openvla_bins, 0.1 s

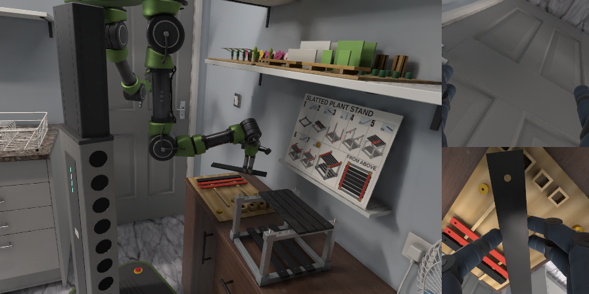R 130 104 1258, -4 89 45, -33 42 -85, 25, tips 0 -22 145, 12 20 146, -12 20 146. L -497 -315 1948, -6 68 73, -76 45 -47, 126, tips 0 75 145, 12 -74 147, -12 -74 147. Base. Camera 1471, 8 -94 -32

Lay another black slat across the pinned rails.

131 129 109 129 138 130 20 128 128 128 128 128 128 128 128 128 128 128 128 128 128 128 255 128 128 128 128 128 128 128 128 128 128 128 128
